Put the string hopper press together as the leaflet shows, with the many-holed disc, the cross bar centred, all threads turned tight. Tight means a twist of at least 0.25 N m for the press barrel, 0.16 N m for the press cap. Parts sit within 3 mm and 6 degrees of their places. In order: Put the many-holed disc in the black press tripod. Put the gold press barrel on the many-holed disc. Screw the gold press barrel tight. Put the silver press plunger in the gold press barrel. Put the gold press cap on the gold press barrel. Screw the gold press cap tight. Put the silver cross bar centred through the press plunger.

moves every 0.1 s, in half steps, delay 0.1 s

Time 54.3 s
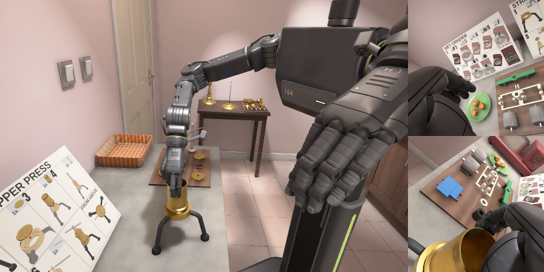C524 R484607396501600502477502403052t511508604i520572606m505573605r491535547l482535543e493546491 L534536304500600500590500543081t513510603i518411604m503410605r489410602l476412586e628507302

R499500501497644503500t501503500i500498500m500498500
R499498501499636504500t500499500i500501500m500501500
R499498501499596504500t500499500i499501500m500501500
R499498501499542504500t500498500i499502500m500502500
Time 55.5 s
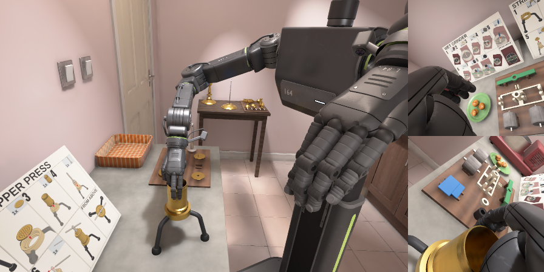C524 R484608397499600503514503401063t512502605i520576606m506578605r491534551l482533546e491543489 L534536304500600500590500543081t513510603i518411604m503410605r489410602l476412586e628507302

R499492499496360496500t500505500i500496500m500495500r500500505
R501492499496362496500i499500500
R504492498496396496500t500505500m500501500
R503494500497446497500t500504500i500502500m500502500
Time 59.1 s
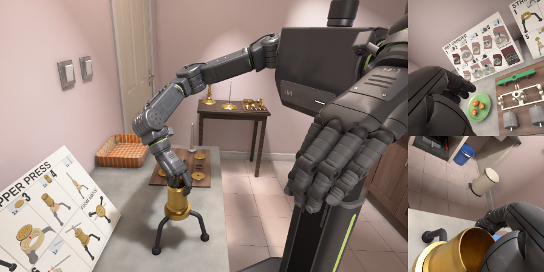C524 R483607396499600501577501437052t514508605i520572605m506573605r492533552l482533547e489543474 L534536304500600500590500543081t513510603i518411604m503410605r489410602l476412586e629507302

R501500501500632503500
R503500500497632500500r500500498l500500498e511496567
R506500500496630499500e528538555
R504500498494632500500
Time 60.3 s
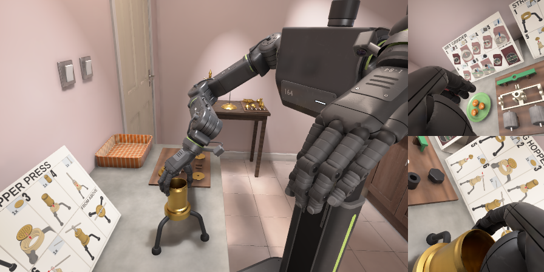C524 R484607395500600500416500445057t512505605i520575605m506575605r492533550l482534545e500560484 L534536304500600500590500543081t513510603i518411604m503410605r489410602l476412586e628507302

R502500507501368499500
R500498508500360497500t500498500i500501500r500500502l501499502
R497496506499362499500l500499503
R493496505497364497500t500499500r500501504
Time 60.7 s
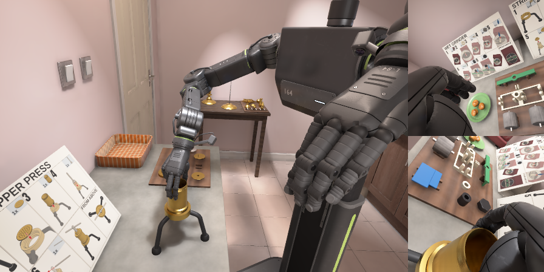C524 R485607396500600503475503403061t513502605i520577605m506577605r492533550l482533546e495549490 L534536305500600500590500543081t513510603i518411604m503410605r489410602l476412586e628507302

R492494500497364497500l500500503
R496494499497360497500t500504500i500495500m500495500r500501504l500500503
R500492497496358496500t500504500
R504492498497376494500i500495500m500495500
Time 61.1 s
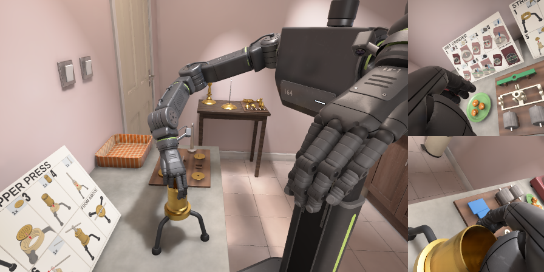C524 R483607396498600503551503414059t513504605i520575605m506575605r492534555l482533550e490543484 L534536304500600500590500543081t513510603i518411604m503410605r489410602l476412586e628507302

R504494501497418494500t500504500i500501500m500501500
R503496503497482497500
R503498503500552500500i500498500m500498500e500494538
R503500503501602501500t500508500i500494500m500494500r500500498l501500498
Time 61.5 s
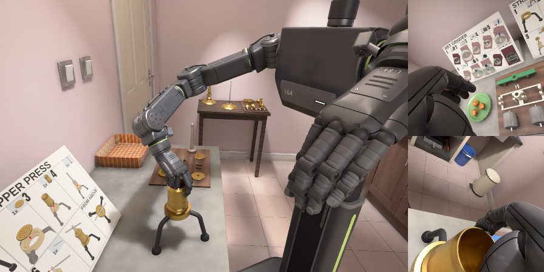C524 R483607396499600500580501440056t513506605i520575605m506575605r492534556l482533550e490544473 L534536304500600500590500543081t513510603i518411604m503410605r489410602l476412586e629507302

R502500504501626501500t501514499i500492500m500491499
R504500504497634500500m500493499r500500497e510492577
R507498501494634500500t502514499i499492500m499492499l501500498e527528565
R507498501494636500500t502513499r500500498
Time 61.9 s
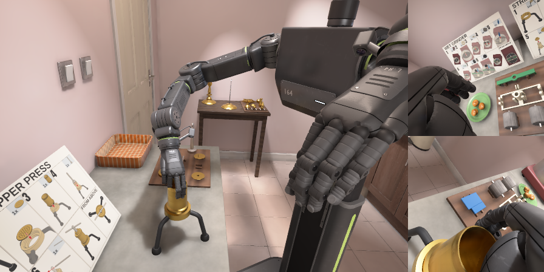C524 R483607396499600503522504403052t511508605i520573605m506573605r492534553l483533548e490542485 L534536304500600500590500543081t513510603i518411604m503410605r489410602l476412586e629507302

R506498500496638502500t504513499m500492499r500500498l500500498
R501498499494642503500t503508500i500495500m500495500l500500499
R501496499496644504500t501502500i500499500m500499500r500500501l500500501
R501496499495632506500t500499500i500501500m500501500
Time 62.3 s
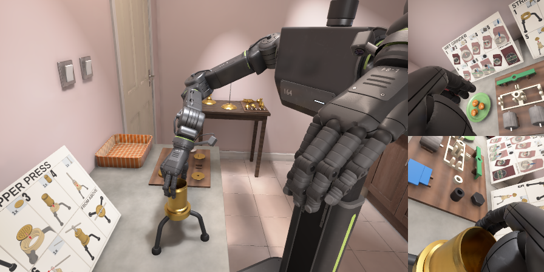C524 R484607396501600502438502421053t510507604i520572605m505573605r492534552l483533547e498555489 L534536305500600500590500543081t513510603i518411604m503410605r489410602l476412586e629507302

R500496500496592504500t500498500i500501500m500501500
R500498500497536503500t501498500i500502500m500502500
R500498503501464501500t501498500i500503500m500502500
R502500504501406501500t501497500i500503500m500503500
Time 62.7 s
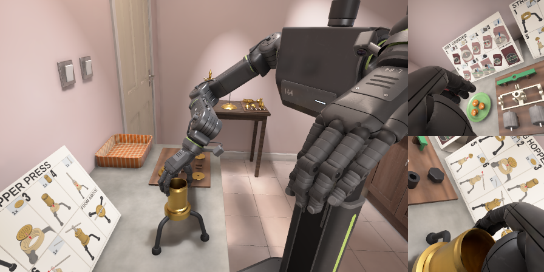C524 R484607395500600500415500447057t510505604i520574605m505575605r492534553l483533548e501561484 L534536304500600500590500543081t513510603i518411604m503410605r489410602l476412586e628507302

R502498507500374500500
R502498507499362499500t500498500m500501500
R499496504497362497500t501499500r500500501l500500501
R494494503497364497500r500500502
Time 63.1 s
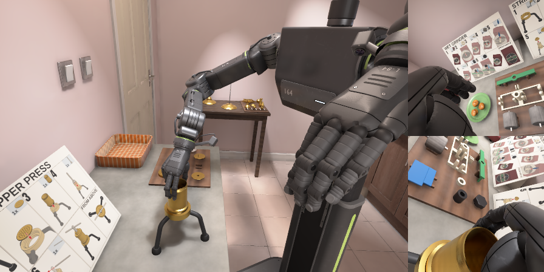C524 R485608396500600503479503402062t511502604i520576605m505577605r492534553l483533548e495549491 L534536305500600500590500543081t513510603i518411604m503410605r489410602l476412586e628507302

R493494502497364497500t502499500l500500501
R496492499497362497500t502503500i500497500m500497500r499500502l500500502
R501492499496358496500t501505500i500496500m500495500l500500501
R503492500497366494500i500496500
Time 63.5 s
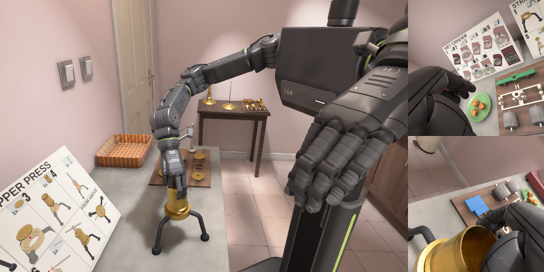C524 R483608396498600503554503416058t512504604i520575605m505575605r492534555l482533550e491545482 L534536304500600500590500543081t513510603i518411604m503410605r489410602l476412586e629507302

R503494500497406494500t500505500i500495500m501500500
R503494500497450497500t500503500i500499500m500499500
R503496503499482499500t500508500i500498500m500496500r500500498l500500499
Rt499514499i500495500m500494499l500500498
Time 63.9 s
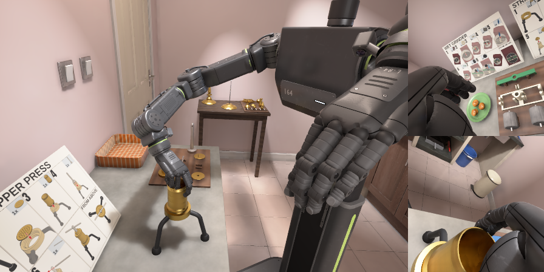C524 R483607396500600500583500445054t514506604i520573605m505573605r491534555l482533550e490546473 L534536304500600500590500543081t513510603i518411604m503410605r489410602l476412586e629507302

R503498503t500515499m500494499r500500497l501500498
Rt500515499i499493500m500493499l501500498
R503500500500528500500i499493500r500500498l501501498e498494520
R504500501501572501500m500493499r500500498
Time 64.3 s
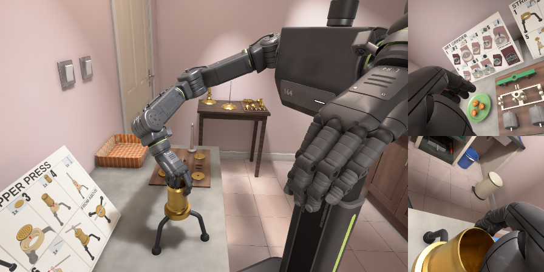C524 R483607396500600500583500445052t513507604i520571605m505572605r491534553l482533548e490546472 L534536304500600500590500543081t513510603i518411604m503410605r489410602l476412586e629507302

R503500503501612501500r500500498l500500498
R503500503499634501500r500500498l500500498
R503500503497638500500
R504500501496636502500r500501498l500500498e525524558
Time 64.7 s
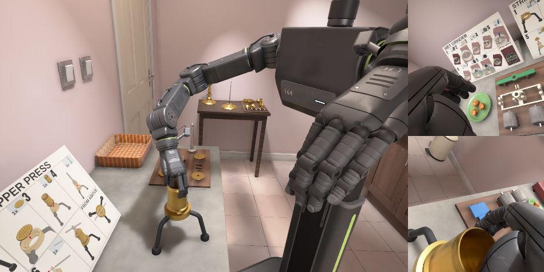C524 R484607396499600503526503403052t512507605i520571606m505572605r492534550l482534545e491544487 L534536304500600500590500543081t513510603i518411604m503410605r489410602l476412586e629507302

R503500500496636502500
R503500500496638502500t503515499r500501498l500501499
R500498500496642504500t503507500i500497500m500496500r500500499
R500498500496644504500t501500500i500499500m500499500r500499501l500500501
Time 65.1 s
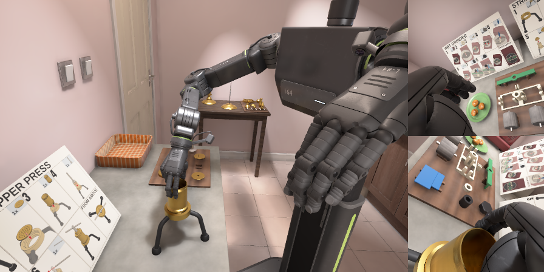C524 R484607396501600502451502413052t511508604i520572606m505573605r492535548l482534544e497553490 L534536304500600500590500543081t513510603i518411604m503410605r489410602l476412586e628507302

R499498501497622506500t500499500i500501500m500501500
R499498501499578504500t500498500i500501500m500501500
R500500503500512503500t500498500i500502500m500502500e500504492
R499500504501444501500t501497500i500503500m500502500
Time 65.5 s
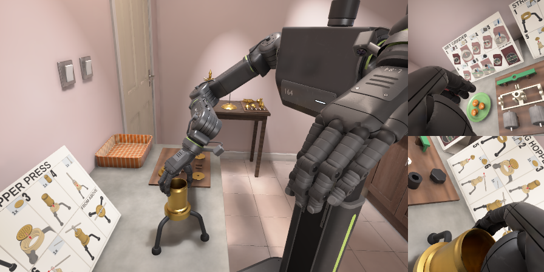C524 R484607395500600500414500449056t511506604i520573605m505575605r492534550l482534545e501562484 L534536304500600500590500543081t513510603i518411604m503410605r489410602l476412586e628507302

R500500506500410500500t501496500m500503500
R499498507500414500500i500502500m500502500r500500502l500500501
R499496504499432499500r500500503
R500496503500446500500i500501500r500500503l500500501
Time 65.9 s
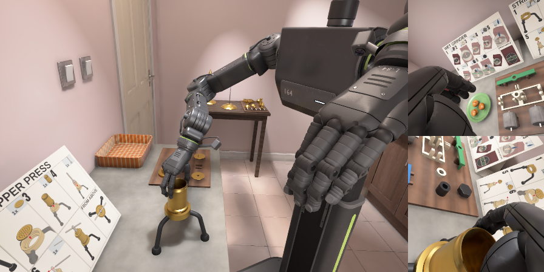C524 R484607396500600501443500418062t512502604i520576606m505577605r492534551l482534545e498556490 L534536305500600500590500543081t513510603i518411604m503410605r489410602l476412586e628507302

R501498501500452500500t501500500r500500503l500500501
R501500501500452500500r500500503l500500501
R500500503500438500500r500500502l500500501
R500500506501410499500l500500501
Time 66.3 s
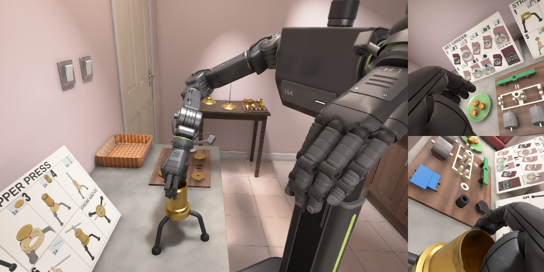C524 R484607395499600501474501403063t513502605i520577606m505577605r492534555l481534546e495550491 L534536304500600500590500543081t513510603i518411604m503410605r489410602l476412586e628507302

R497498506501386499500r500500501l501500501
R497496503500370497500l501500501
R497494500497362497500t500505500i500496500m500495500l501499503
R501494499496358496500
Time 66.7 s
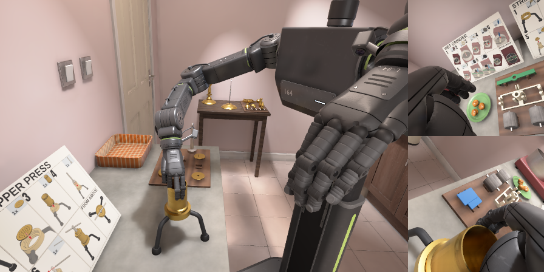C524 R483608396498600503533503406062t513502605i520577606m505577605r492534555l482533548e492545487 L534536304500600500590500543081t513510603i518411604m503410605r489410602l476412586e628507302

R504494498497376494500t500505500i500496500m500495500
R506494500497420494500t500505500i500501500m501500500
R504496501500482497500t500502500i500499500m500499500e496494480
R504498504500552500500t500508500i500497500m500497500r500500498l500500499
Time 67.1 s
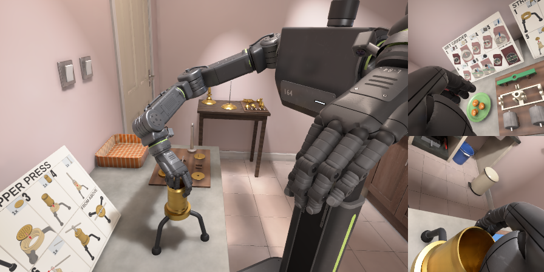C524 R483607396500600500582500442056t514506605i520574606m505574605r492534556l482533550e490546473 L534536304500600500590500543081t513510603i518411604m503410605r489410602l476412586e629507302

R504500504501602501500t500513499i499494500m500494499r500500497l500500498
R504500504501630501500t501515499i499494500m500494499l501500498
R506498503499638501500t502515499i499493500m500493499r500500497l501500498
R507498501497638500500i499492500m500492499l501500498e522516561
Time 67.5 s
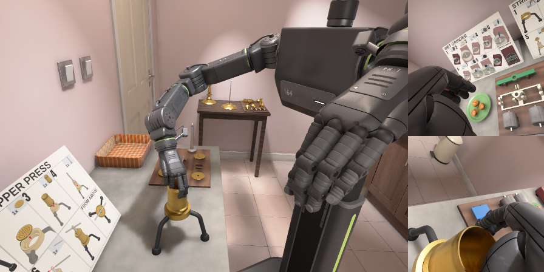C524 R483607396499600503530503405052t511508604i520573605m505573605r492533553l483533548e491544486 L534536305500600500590500543081t513510603i518411604m503410605r489410602l476412586e629508302

R507498501494636500500r500500498l500500498
R504498498494638500500t504514499r500500498l500500498
R503498500494642503500t503508500i500495500m500495500r500500499l500500499
R501498499496646504500t501501500i500499500m500499500r500500501l500500501
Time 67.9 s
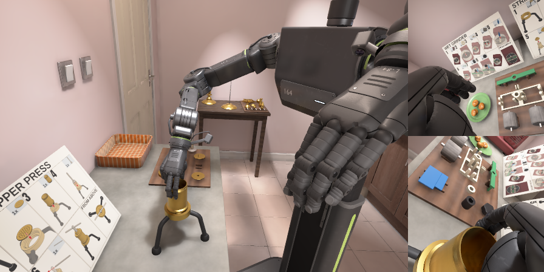C524 R484608396501600502454503411052t510508604i520573605m505573605r492533550l482533545e497552491 L534536304500600500590500543081t513510603i518411604m503410605r489410602l476412586e629507302

R501496499496630504500t500499500i500501500m500501500
R501496499497588503500t501498500i500502500m500501500
R500496500499528504500t501498500i500502500m500502500
R500498503500456503500t501498500i500503500m500502500e485474522
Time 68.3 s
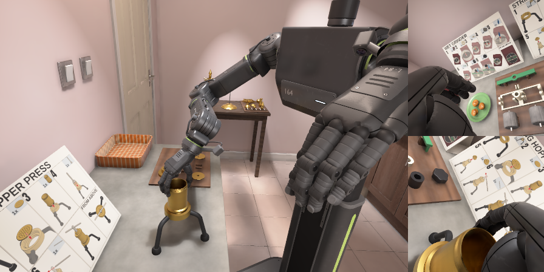C524 R484607395501600500415501448056t510506604i520574605m505575605r492533552l482533547e501561485 L534536304500600500590500543081t513510603i518411604m503410605r489410602l476412586e629507302

R500500506501402501500t500497500m500503500
R500500508501372499500i500501500m500502500
R502498507500362497500t500497500r500500501l500500501
R499496504497362497500t501498500r500500502
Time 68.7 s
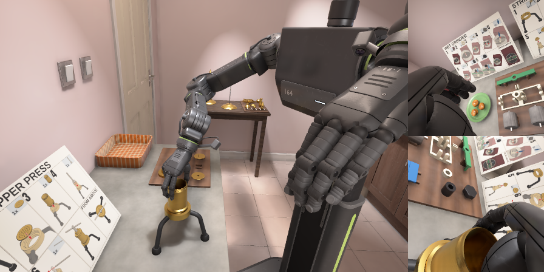C524 R484608396500600503462503408061t510503604i520577605m505577605r492533552l482533547e496552491 L534536305500600500590500543081t513510603i518411604m503410605r489410602l476412586e628507302

R496494502496364499500t502499500r500500503l500500501
R493492502496364499500r500500502l500500501
R494492500496362496500t501504500i500497500m500496500r500501502l500500502
R499492499497358494500t501505500i500496500m500495500
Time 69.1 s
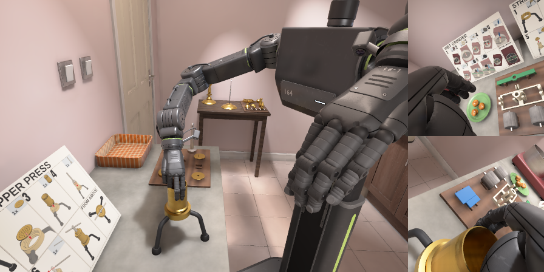C524 R484608396498600503529503404062t512502604i520576605m505577605r492533555l482533548e492545488 L534536304500600500590500543081t513510603i518411604m503410605r489410602l476412586e628507302

R503492497497370494500t501505500i500496500m500495500
R506494500496410496500t500505500i500501500m501500500
R504494501t500503500i500499500m501499500
Rt500508500i500497500m500497500r500500498l500500499
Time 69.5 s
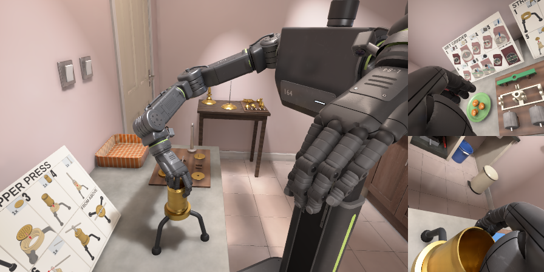C524 R483607396500600500583500444056t514506604i520574605m505574605r492534556l482533550e490546473 L534536304500600500590500543081t513510603i518411604m503410605r489410602l476412586e628507302

Rt500514499i500494500m500494499l501500498
Rt500514499i500494500r500500497
Rt499516499i499493500m500493499l501501498
R503500500501518501500r500500498l501500498
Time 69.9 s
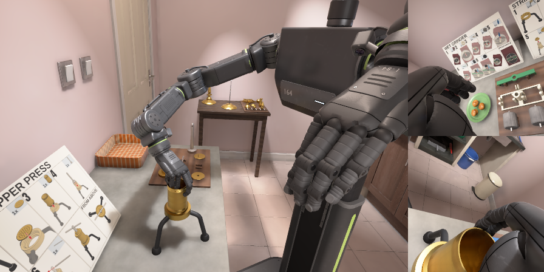C524 R483607396500600500584500445052t514507604i520572605m505572605r492534553l483533548e490546472 L534536305500600500590500543081t513510603i518411604m503410605r489410602l476412586e629507302

R504500501501542501500r500500498l500500498e499494531
R504500501500564500500r500500498l500500498
R501500501500574500500
R501500501499578499500t501516499r499500498l500500498
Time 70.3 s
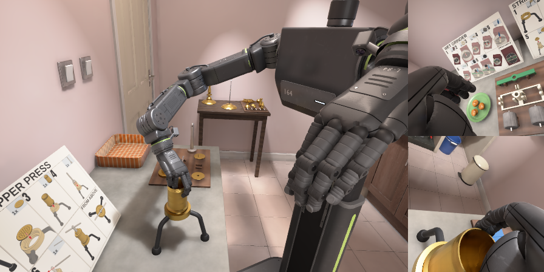C524 R484607396499600501568501427052t513506605i520571606m505572605r492534551l482533545e490545477 L534536305500600500590500543081t513510603i518411604m503410605r489410602l476412586e629507302

R501500501500578500500
R503500500499578501500r500500498l500501499
R503500500499578501500
R503500500497578500500
